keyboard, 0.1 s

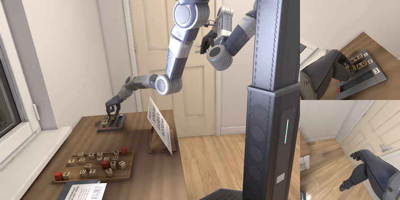R 328 216 1304, 0 100 0, -46 0 89, 96, tips 15 -12 123, 21 106 124, 4 106 125, -13 107 122, -28 104 102. L -270 499 1162, -15 99 0, 99 15 -1, 5, tips 15 -33 124, 15 -63 125, 7 -45 63, -10 -42 56, -22 -42 51. Base. Camera 550, -4 34 94, 99 10 0

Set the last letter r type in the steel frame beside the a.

L> f2 x5
